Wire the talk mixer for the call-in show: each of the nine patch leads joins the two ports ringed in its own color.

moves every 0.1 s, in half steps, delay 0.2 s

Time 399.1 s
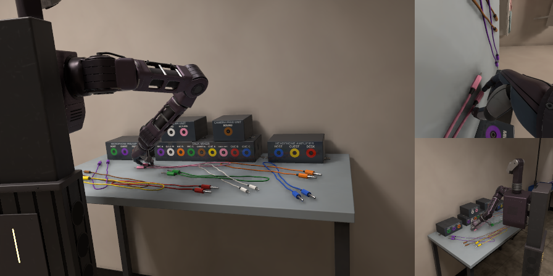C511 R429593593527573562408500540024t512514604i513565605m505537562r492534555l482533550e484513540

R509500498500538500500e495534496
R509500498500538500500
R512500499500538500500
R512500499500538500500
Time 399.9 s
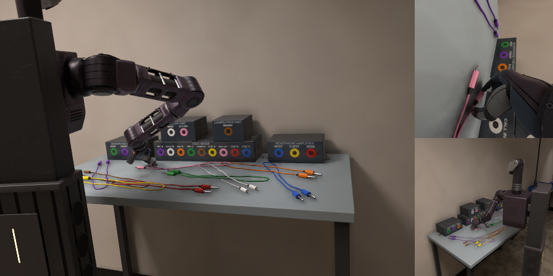C511 R435593592554573541439500579025t512514604i513565605m505537562r492534555l482533550e481522541

R508478494500480500500
R500462497500480500500e525460484
R499448498500486500500
R497446500
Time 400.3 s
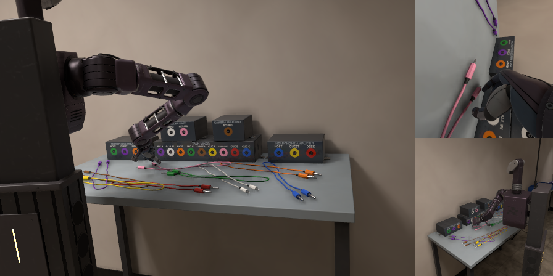C511 R438589591550573546432500574024t512514604i513565605m505537562r492534555l482533550e485518537

R499456498
R497474500
hold
hold
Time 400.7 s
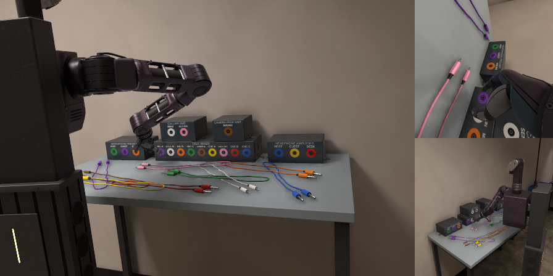C511 R438580591549573547430500572024t512514604i513565605m505537562r492534555l482533550e488512536

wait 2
R497500500500496500500
R494498499500490500500
R490496497502480499500
R488496497502470499500e520500473
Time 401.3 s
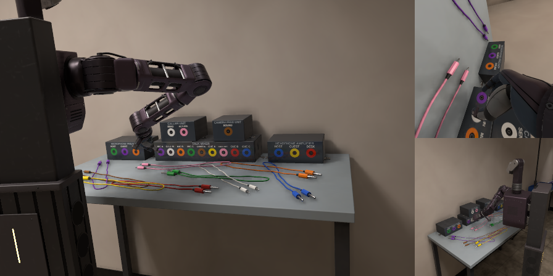C511 R438580591548573548429500570024t512514604i513565605m505537562r492534555l482533550e488512535

R486496498500464500500
R486496498500462500500
R486496498500462500500
R484500499500462500500
